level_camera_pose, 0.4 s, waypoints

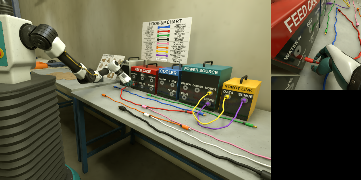R -40 333 1310, 26 81 52, 70 21 -68, 10, tips 15 29 124, 15 65 125, 7 44 74, -10 40 66, -21 39 59. Base. Camera 377, 1 28 96, 100 -3 0
R490583578526581552570521432010t500500500i500500500m500500500r500500500l500500500 B500500500

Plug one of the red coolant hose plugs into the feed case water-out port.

R490584577526581552570521432005t500504500i500495500l499500499
